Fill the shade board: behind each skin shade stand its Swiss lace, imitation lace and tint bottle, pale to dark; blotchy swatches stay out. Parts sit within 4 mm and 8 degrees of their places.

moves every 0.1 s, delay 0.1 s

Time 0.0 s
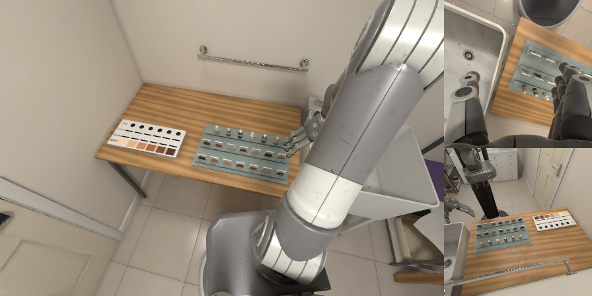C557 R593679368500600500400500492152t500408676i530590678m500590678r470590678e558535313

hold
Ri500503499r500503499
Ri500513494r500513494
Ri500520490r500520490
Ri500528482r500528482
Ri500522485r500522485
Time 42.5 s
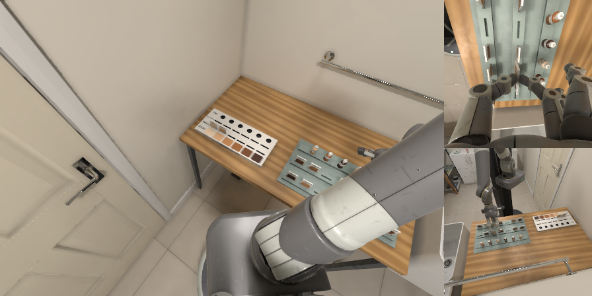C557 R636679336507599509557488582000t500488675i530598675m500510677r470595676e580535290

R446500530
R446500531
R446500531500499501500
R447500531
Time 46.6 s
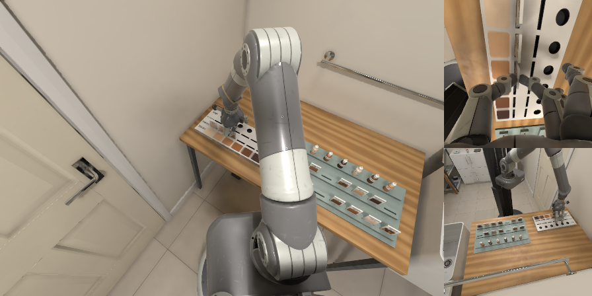C557 R512703409507599509557489582000t500487675i530595676m500511677r470595677e523558342

Rt500498500m500502500
Rt500497500m500503500
hold
Rt500498500i500502499m500502500r500502499
Ri500511495r500511494
R500498500t500498500i500516491m500502500r500517491
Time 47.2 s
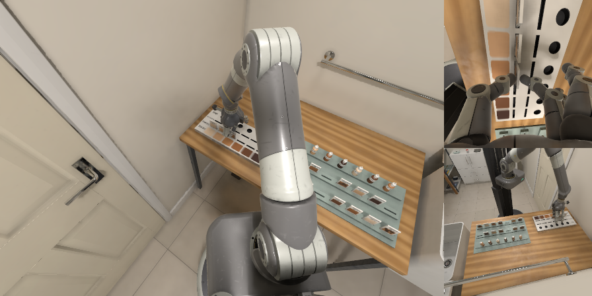C557 R513704409507599509557489582007t500484675i530595675m500514678r470595676e523558342

R500489500i500521488r500520488
R503481497i500519487r500516489
R518481485t500499501i500514490r500513490
R534487473i500508494r500509492
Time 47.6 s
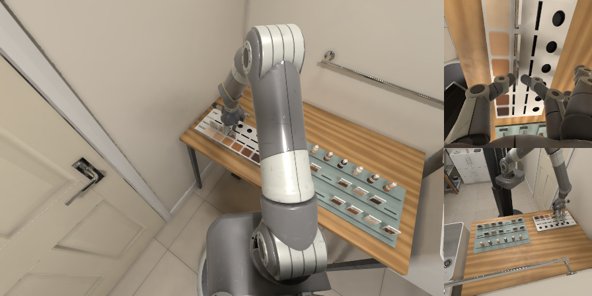C557 R514698408507599510556488582010t500483675i530618662m500516678r470616664e525553337

R545493466r500506495
R548496462
R548498461i500501499
R548499462
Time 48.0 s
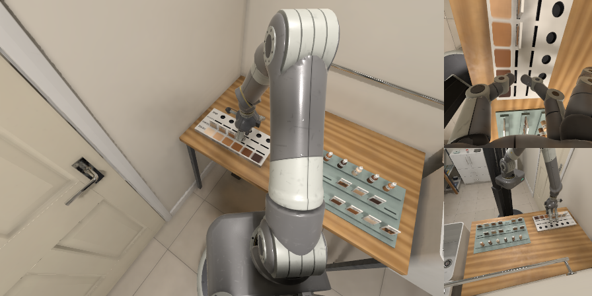C557 R533695392507599510556488582011t500482676i530622659m500516678r470624657e536544329

R549500462i500503497
R549500462
R549500461
R548500462
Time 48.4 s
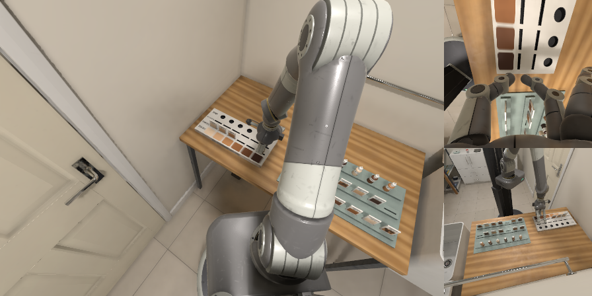C557 R555695375506599510556488582011t500482676i530622659m500516678r470624657e548538321

R548500462
R548500461
R549500462
R548500462
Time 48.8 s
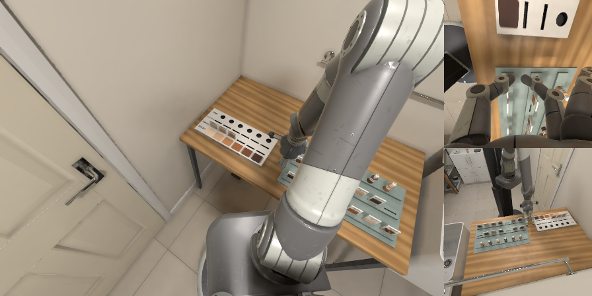C557 R576695358506599510556488582011t500482676i530622659m500516678r470624657e561536312

R548500462
R547500463e533500472
R546500464e531501472
R546501464e527502473
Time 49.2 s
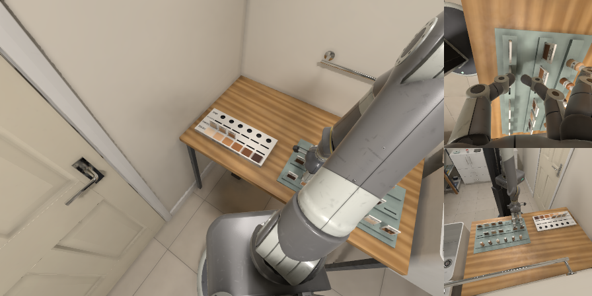C557 R597695342506599510556488582011t500482676i530622659m500516678r470624657e576535299

R546501464e526503472
R546501463
R547501462
R547501463
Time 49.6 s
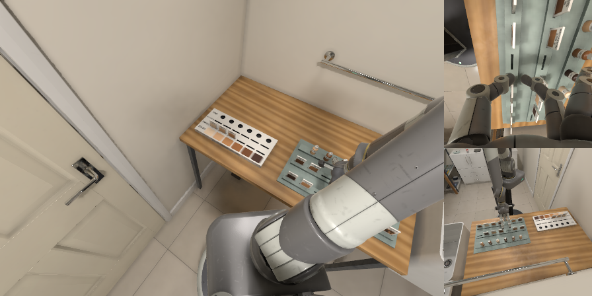C557 R618696325506599509556489582011t500482676i530622659m500516678r470624657e587537285

R542502467
R536502471
R526503479
R516505488
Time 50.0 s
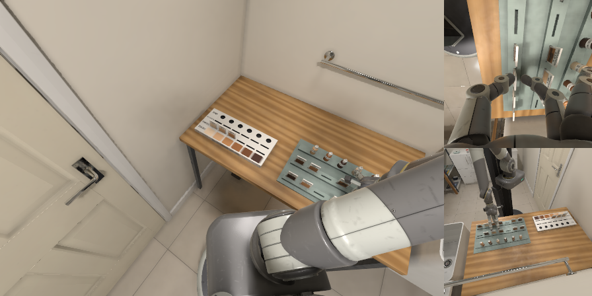C557 R635696311506599510557489582011t500482676i530622659m500516678r470624657e595541274

R508505495
hold
hold
R499499500
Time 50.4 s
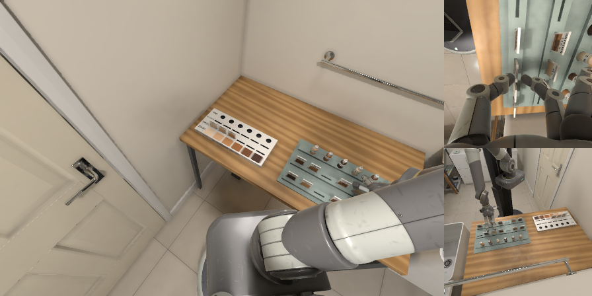C557 R638698309506599509557489582011t500482676i530622659m500516678r470624657e597542273

hold
R500502500
R500507500
R499512500
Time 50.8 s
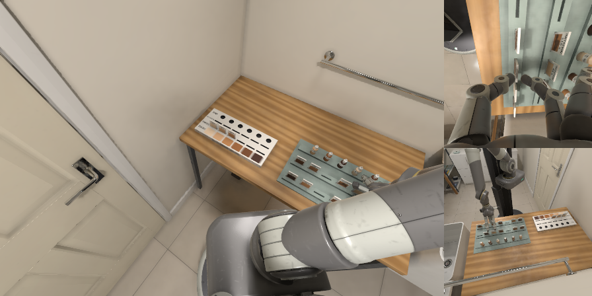C557 R638699309507599509557489582011t500482676i530622659m500516678r470624657e598543274

R499514500
R500512500
R500506500
hold
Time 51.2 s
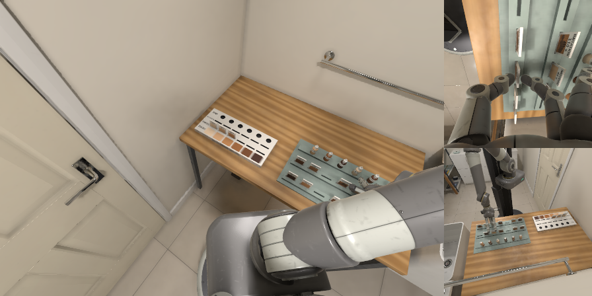C557 R638704309506599509557489582011t500482676i530622659m500516678r470624657e601546276

hold
Rt500502500i500503497m500499501
Rt500506500m500496501
Rm500496500
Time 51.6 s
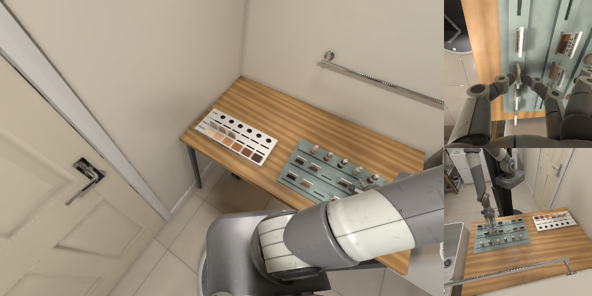C557 R638704309507599509557489582008t500483676i530622660m500515678r470624657e601546276

R500500500t500506500i500503497m500494500
Rt500506500m500494500
R500493500t500504498i500503497m500494497
R500484500t500508496i500500499m500486493r500494505
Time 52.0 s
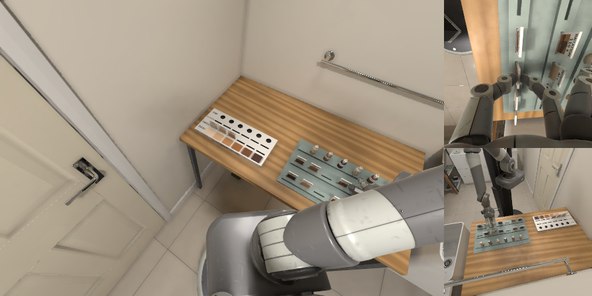C557 R638703309507599509557489582001t500488677i530621660m500512679r470624657e600545276

R498469501t500513493i500496503m500479488r500493506
R496456503t500514493i500493505m500478489r500493506
R487450510i500494504r500492506
R475452520i500496503r500492506
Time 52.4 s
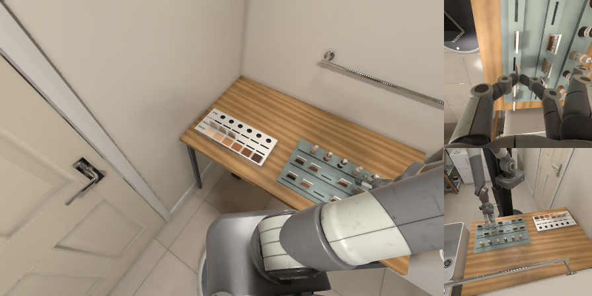C557 R635686311507599510557488582000t500489675i530609669m500511678r470617664e587535271

R463467530r500492506
R454485537i500501499r500492505
R450496540r500492505
R449499541
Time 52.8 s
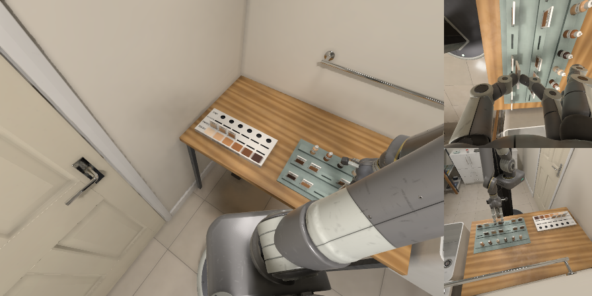C557 R617676326507599509557488582000t500489675i530606672m500511678r470606671e572528277

R449500540r500493504
R450500540e487499518
R450500540
R450500540
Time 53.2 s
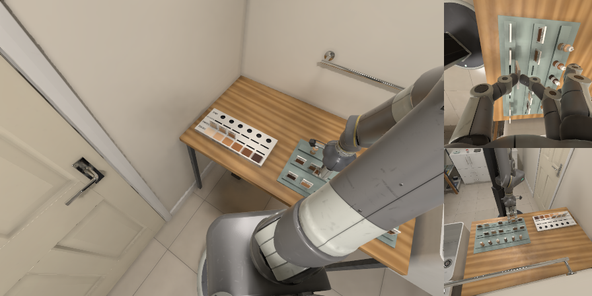C557 R594676344507599509557489582000t500489675i530603673m500511678r470600674e564527286

R449501540i500505497r500498501
R449501540
R450502540
R451504540
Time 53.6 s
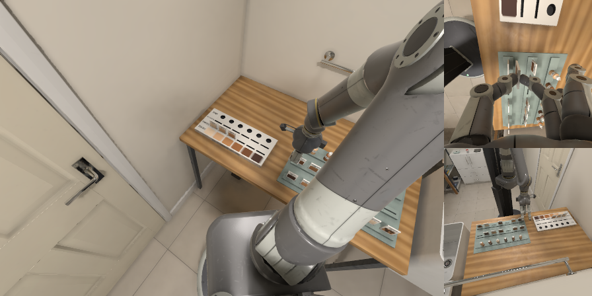C557 R572677362507599509557489582000t500489675i530607671m500511678r470599675e559528298

R450506540
R450507539
R451510539e489515533
R451512539e488518535
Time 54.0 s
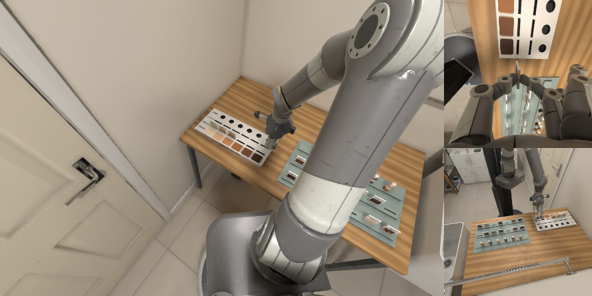C557 R550680380507599509557489582000t500489675i530608671m500511678r470599675e553534313

R452516539e484521537
R453520537e481524538
R460524531
R469527525
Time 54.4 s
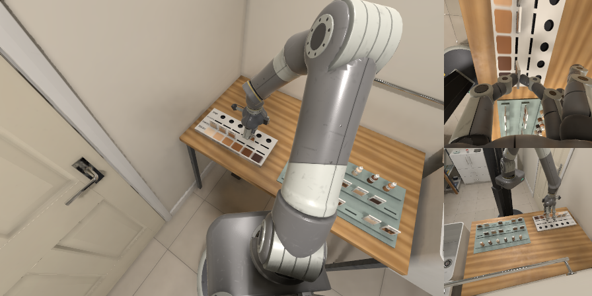C557 R530689395507599508557489582000t500489675i530608671m500511678r470599675e546545329

R481525515
R492520507
R499512502
hold
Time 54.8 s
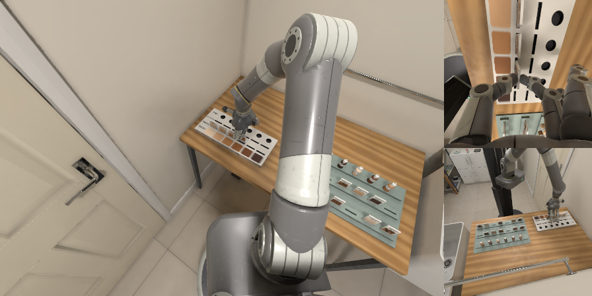C557 R525698400507599509557489582000t500489675i530608671m500511678r470599675e542552337

hold
hold
R499501501
R497503502
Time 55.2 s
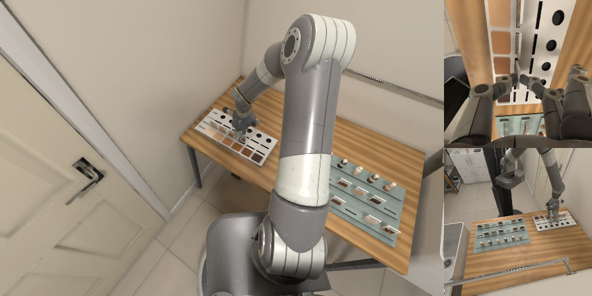C557 R525698400507599509557489582000t500489675i530608671m500511678r470599675e541552337

R498503502
R500503501
R500505500
R500508499
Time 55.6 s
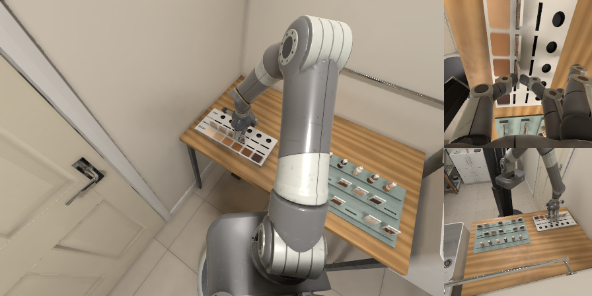C557 R524700401507599509557489582000t500489675i530608671m500511678r470599675e541553338

R500509500
R500508500
R500505500
hold
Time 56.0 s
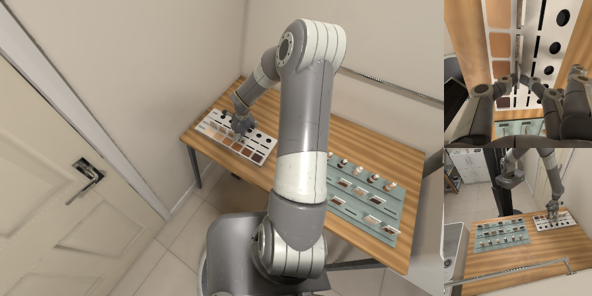C557 R524703400507599509557489582000t500489675i530608671m500511678r470599675e540555340

hold
Rt500510496m500483493r500499500
Rt500503499m500494498
Rt500499500m500501500r500501500
Rt500498500m500502500r500501500
Rt500497500m500503500
Rt500496500m500503500
hold
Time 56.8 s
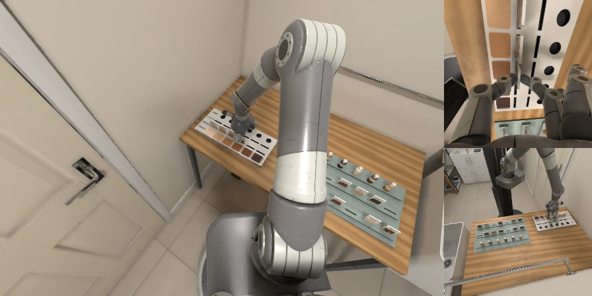C557 R524704400507599509557489582005t500486676i530608671m500514678r470599675e540555340

Rt500497500i500506496m500501500r500508495
Rt500498500i500507495r500514491
Rt500498500r500519487
R500498500i500511491r500516489
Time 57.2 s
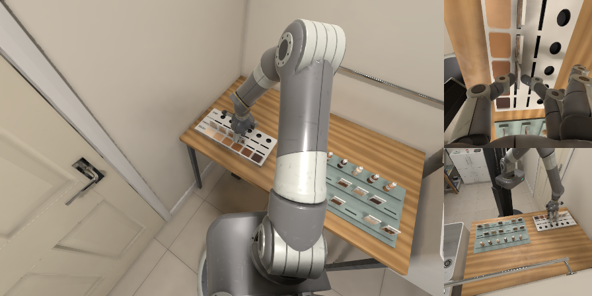C557 R524704400507599509557489582009t500483676i530612668m500516678r470608670e540555340

R500489500r500513490
R503481498i500509492
R520481491i500509492r500504496
R539485483
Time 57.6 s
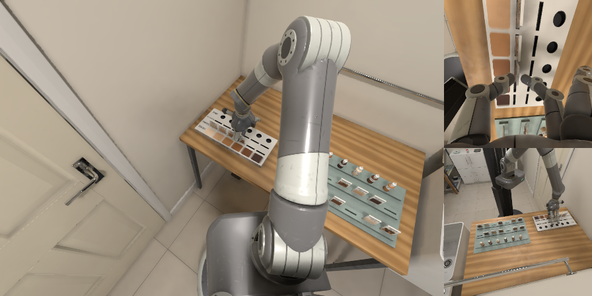C557 R526698400507599510556488582010t500482676i530618663m500516678r470623659e543550335

R551492478i500505496r500502499e531486481
R555497476i500505496
R557500475i500503497
R556501476i500501499
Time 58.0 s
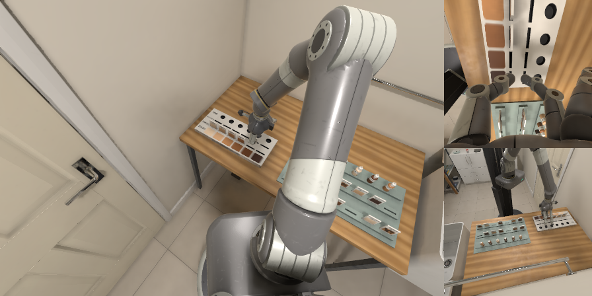C557 R548695390507599510556488582010t500482676i530624658m500516678r470625657e556545327

R556501475i500501499
R556501476i500503498
R556502476
R554502476i500501499e533501480
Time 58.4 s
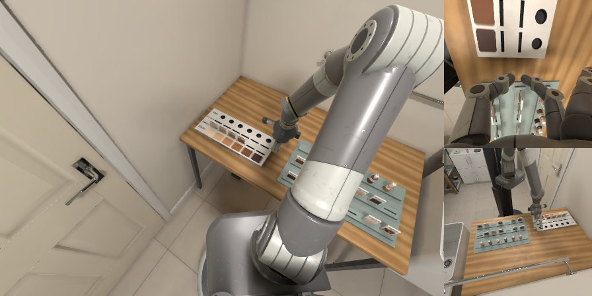C557 R573695379506599510556489582010t500482676i530624658m500516678r470625657e569543319

R548502479
R539503483
R525504489
R515505494
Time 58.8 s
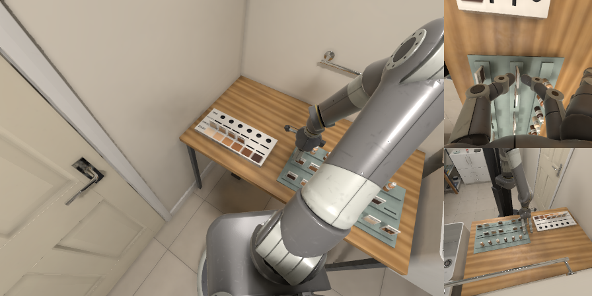C557 R592697370506599509556489582010t500482676i530625657m500516678r470625657e579544312

R507504497
hold
hold
hold
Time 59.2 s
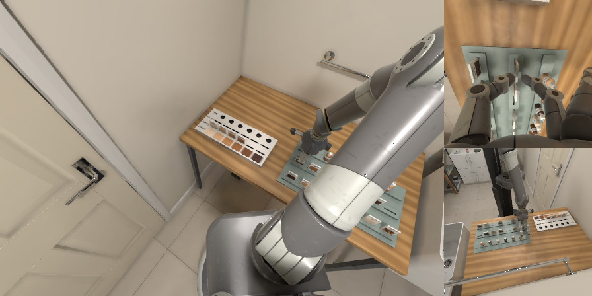C557 R595698369506599509557489582010t500482676i530624657m500516678r470625657e580545312

R500506501
R500512501
R499514500
R499512500
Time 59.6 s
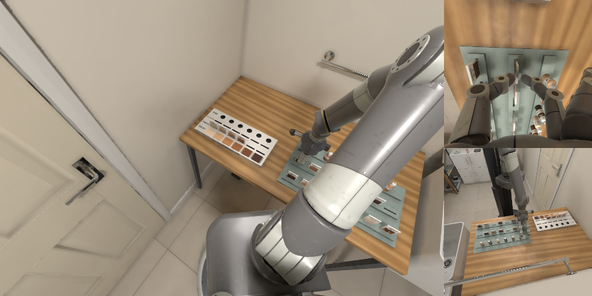C557 R595702369506599509557489582010t500482676i530624657m500516678r470625657e581547315

R500507499
R500503500
R500500500
hold
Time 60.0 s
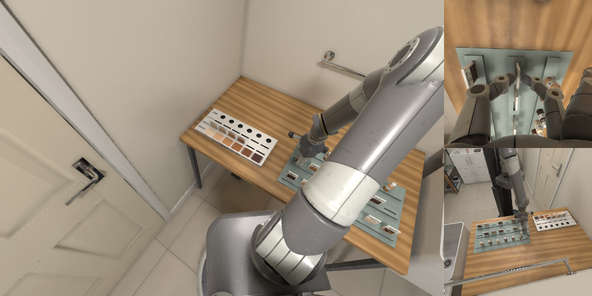C557 R595704369507599509557489582010t500482676i530624657m500516678r470625657e581548317

Rt500504500m500495500
Rt500505500m500494500
hold
Rt500505500m500494500
Rt500502499m500495498
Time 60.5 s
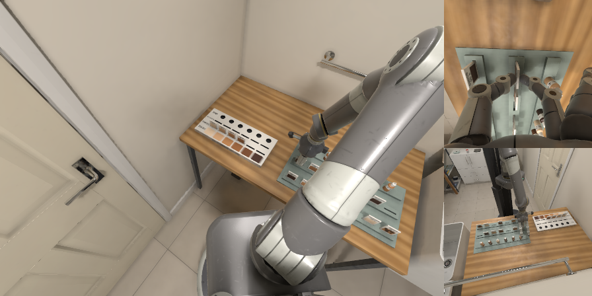C557 R595704369507599509557489582002t500486676i530624657m500511679r470625657e581548317

Rt500507497i500496503m500487494r500496504
Rt500512494i500493506m500480489r500493506
Rt500514493i500493506m500479489r500493506
R500498500t500514493i500492506m500479489r500492506
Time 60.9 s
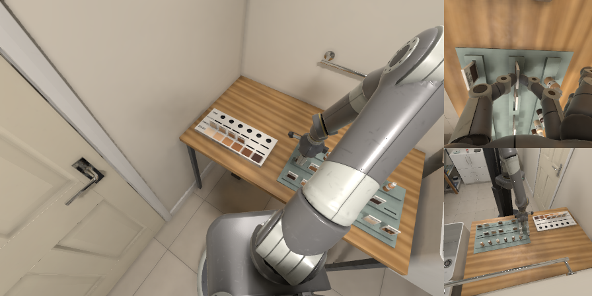C557 R595704369507599509557489582000t500487675i530619662m500509678r470619662e581548317

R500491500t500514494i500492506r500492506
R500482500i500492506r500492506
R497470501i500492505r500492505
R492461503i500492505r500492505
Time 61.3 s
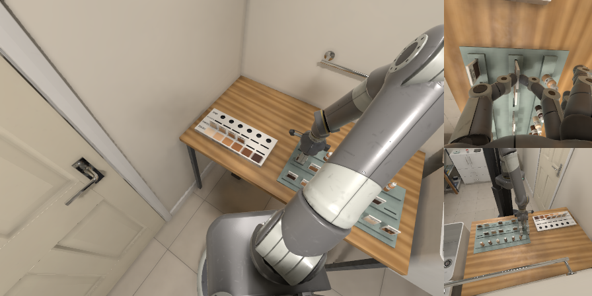C557 R594696369507599509557488582000t500487675i530610669m500509678r470610668e579544312

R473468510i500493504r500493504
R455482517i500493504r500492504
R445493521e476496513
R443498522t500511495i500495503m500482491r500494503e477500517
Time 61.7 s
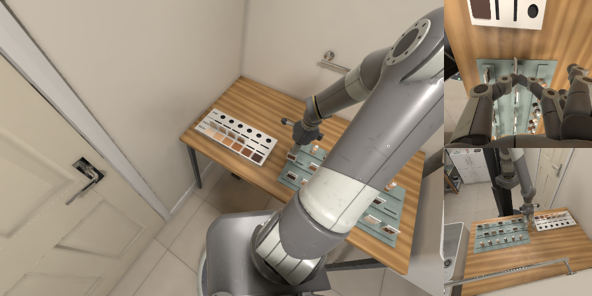C557 R577687376507599509557488582000t500489675i530601674m500506676r470601673e569538311

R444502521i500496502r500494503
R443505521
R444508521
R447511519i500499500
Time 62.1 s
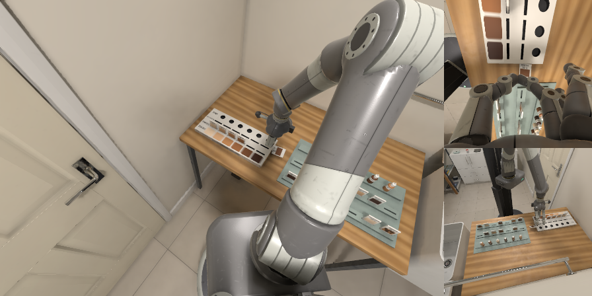C557 R552689385507599509557489582000t500489675i530597676m500506676r470596676e557540321

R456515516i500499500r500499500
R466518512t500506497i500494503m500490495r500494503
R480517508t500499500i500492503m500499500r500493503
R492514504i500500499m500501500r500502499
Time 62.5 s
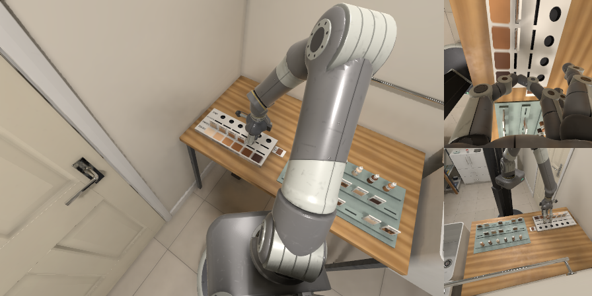C557 R537696391507599509557489582000t500488675i530593677m500507677r470591678e549546330

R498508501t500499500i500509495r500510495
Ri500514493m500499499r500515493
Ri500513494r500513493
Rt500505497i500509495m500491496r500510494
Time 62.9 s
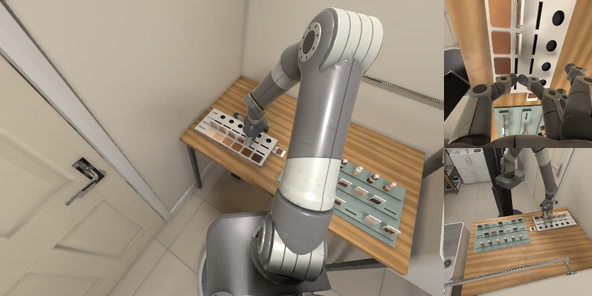C557 R537698391507599509557489582000t500487675i530603672m500508677r470603672e548547332

Rt500497501i500505498m500503502r500505497
Rt500490503i500504497m500515505r500505497
Rt500464511i500508494m500536509r500508495
Rt500440507i500513490m500565505r500513491
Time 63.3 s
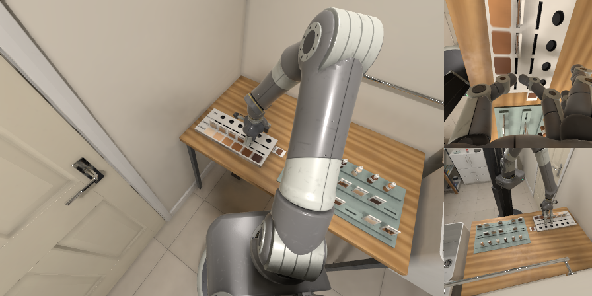C557 R537698391507599509557489582020t500478678i530610668m500521682r470611668e548547332

Rt500435500i500513490m500558500r500514489
Rt500450493i500509493m500548493
Rt500470492i500505496m500527492
Rt500485494m500515495
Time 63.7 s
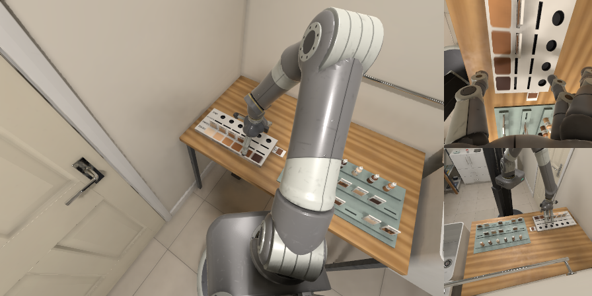C557 R537698391507599509557489582145t500415679i530623658m500584680r470624657e548547332

Rt500491497
R500499500t500500498m500497499
R502493500t500510499m500489500
R507486500t500511499m500488500e510493490
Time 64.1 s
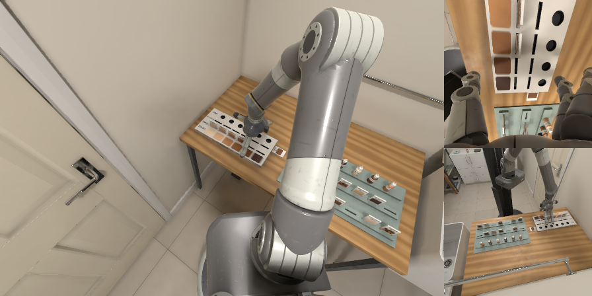C557 R537697391507599509557489582149t500413677i530624657m500585678r470625657e548547331

R524487500t500509499m500489500
R541492500499500501500t500508499m500489500
R551500500497500503500t500507500m500489500
R553508501496501504500t500507500m500489500
